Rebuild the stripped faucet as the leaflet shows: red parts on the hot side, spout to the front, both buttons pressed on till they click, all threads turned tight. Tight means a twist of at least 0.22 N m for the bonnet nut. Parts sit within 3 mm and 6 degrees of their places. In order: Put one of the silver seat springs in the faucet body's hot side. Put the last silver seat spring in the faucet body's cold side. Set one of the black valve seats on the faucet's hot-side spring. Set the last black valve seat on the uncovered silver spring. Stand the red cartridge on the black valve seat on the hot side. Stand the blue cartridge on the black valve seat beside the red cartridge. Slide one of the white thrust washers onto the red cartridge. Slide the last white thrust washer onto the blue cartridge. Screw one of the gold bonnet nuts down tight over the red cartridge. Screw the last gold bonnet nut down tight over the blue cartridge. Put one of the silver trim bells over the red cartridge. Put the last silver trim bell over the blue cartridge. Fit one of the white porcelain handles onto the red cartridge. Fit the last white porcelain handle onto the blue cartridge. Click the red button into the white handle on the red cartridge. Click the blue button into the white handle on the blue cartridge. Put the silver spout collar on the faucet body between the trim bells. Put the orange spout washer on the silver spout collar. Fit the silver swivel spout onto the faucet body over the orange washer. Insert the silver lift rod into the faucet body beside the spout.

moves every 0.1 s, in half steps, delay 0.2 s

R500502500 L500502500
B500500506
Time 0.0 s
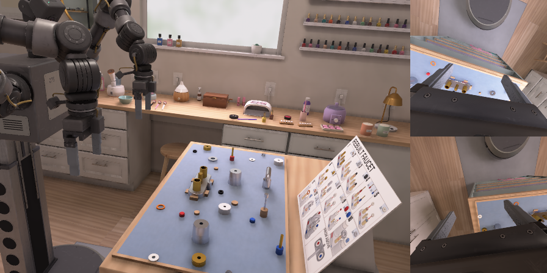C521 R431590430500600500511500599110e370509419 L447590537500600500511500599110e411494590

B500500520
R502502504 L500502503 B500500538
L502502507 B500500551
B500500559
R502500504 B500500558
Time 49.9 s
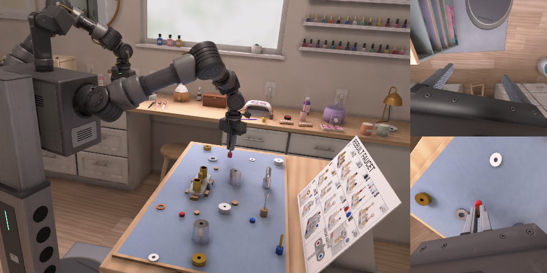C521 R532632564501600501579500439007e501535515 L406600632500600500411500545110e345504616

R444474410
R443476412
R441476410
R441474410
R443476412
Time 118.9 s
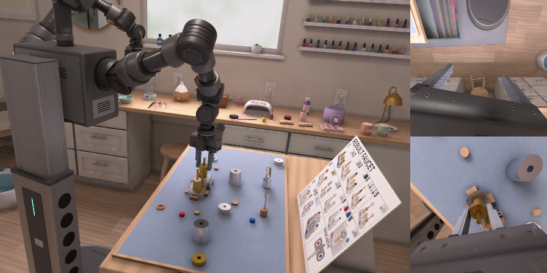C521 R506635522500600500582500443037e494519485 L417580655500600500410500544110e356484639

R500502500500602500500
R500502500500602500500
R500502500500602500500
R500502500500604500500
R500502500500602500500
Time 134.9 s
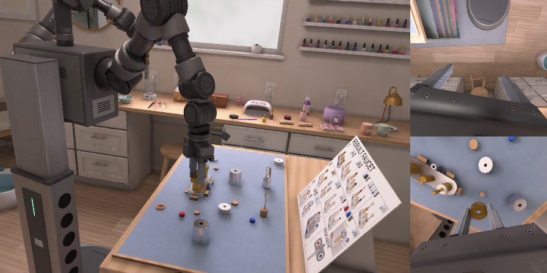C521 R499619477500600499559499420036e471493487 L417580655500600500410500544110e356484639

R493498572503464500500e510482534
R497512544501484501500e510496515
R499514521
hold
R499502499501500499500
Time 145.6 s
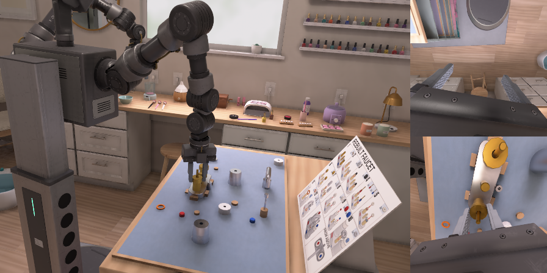C521 R500635497499600500600501504036e489505492 L417580655500600500410500544110e356484639

R501502501500612500500
R501502501500610500500
R503502503499610499500
R503502503500610500500
R503502503500610500500
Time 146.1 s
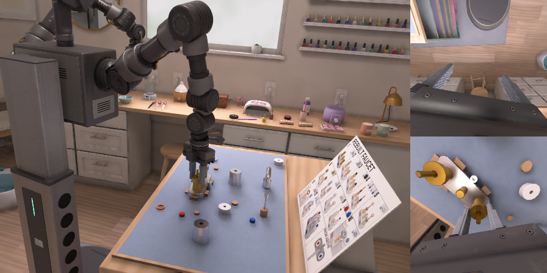C521 R500635497500600500554500416037e489505491 L417580655500600500410500544110e356484639

R501502501499610499500
R501502501499612499500
R501502501499610499500
R501502501499610499500
R501502501500610500500
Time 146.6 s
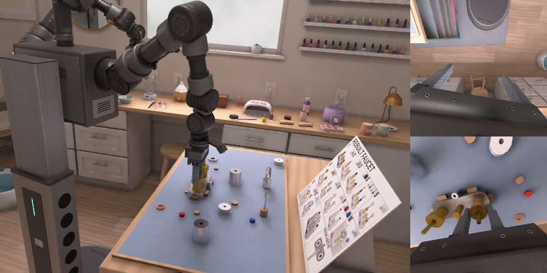C521 R500635497500600500457500410036e489505490 L417580655500600500410500544110e356484639

R501502501500610500500
R501502501500612500500
R501502501500612500500
R501502501499610501500
R501502501499608501500
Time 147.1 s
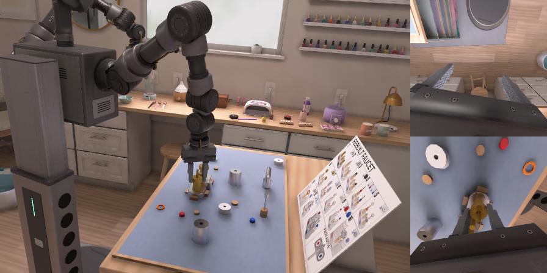C521 R500635497500600500400500492036e488506490 L417580655500600500410500544110e356484639

R501502501500610500500
R501502501500610500500
R501502501500612500500
R501502501500610500500e490494493
R501502501500610500500
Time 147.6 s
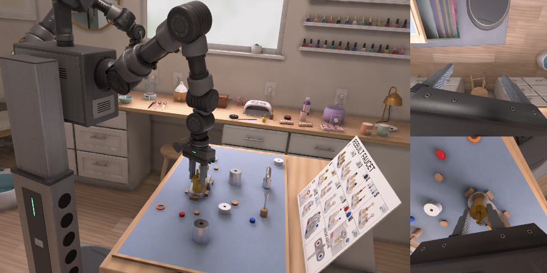C521 R500635497500600500441500580036e488506490 L417580655500600500410500544110e356484639

R501502501500610500500
R501502501500608500500
R501502501500574500500
R501502501500530500500
hold
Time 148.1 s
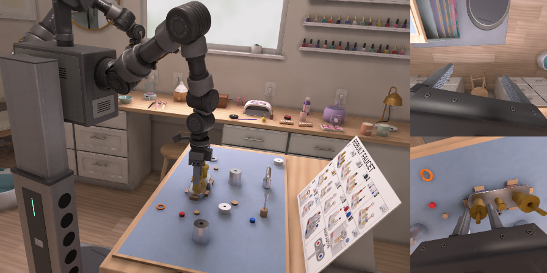C521 R500635497500600500528500596036e488506488 L417580655500600500410500544110e356484639

hold
R501502501500500500510
R501502501500500500507
hold
hold
R497502500500496500500
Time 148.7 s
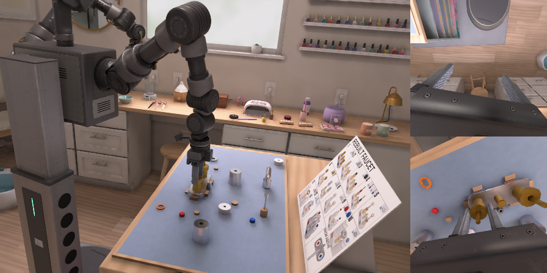C521 R500635497500600500531500595044e488506488 L417580655500600500410500544110e356484639

R497502500500462500500
R499502499500420500500
R500502500500396500500
R500502500500390500500
R500502500500388500500
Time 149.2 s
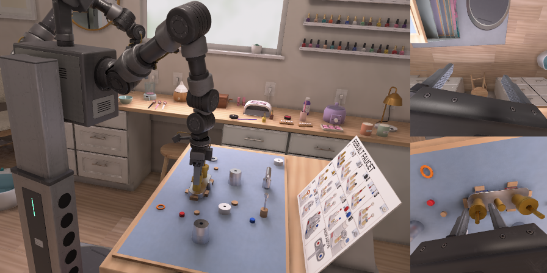C521 R500635497500600500493500600043e488506489 L417580655500600500410500544110e356484639

R500502500500390500500
R500502500500392500500
R500502500500390500500
R499502499500392500500
R499502499500392500500
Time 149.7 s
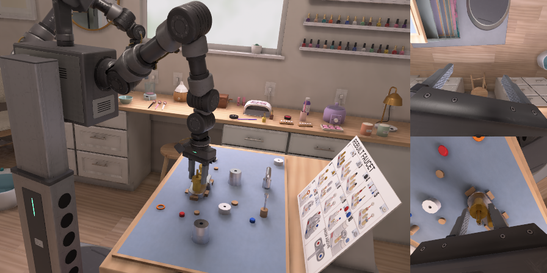C521 R500635497500600500410500544043e488506489 L417580655500600500410500544110e356484639

R499502501500390500500
R499502501500390500500
R500502500500390500500
R499502499500390500500
R500502500500392500500
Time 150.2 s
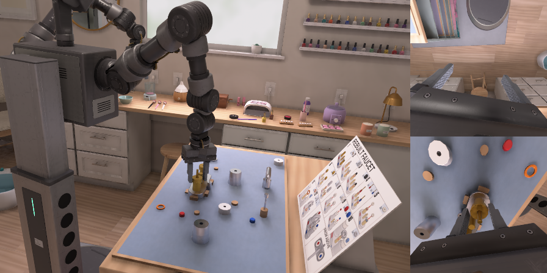C521 R500635497500600500416500446043e489506490 L417580655500600500410500544110e356484639

R500502500500390500500
R500502500500390500500
R500502500501390501500
R500502500501390501500
R500502500501392499500
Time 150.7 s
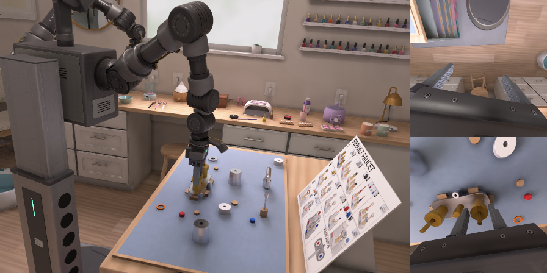C521 R500635497500600499503499400043e489506491 L417580655500600500410500544110e356484639

R497502500501388499500
R497502500500390500500
R500502500500390500500
R500502500500392500500
R500502500500390500500
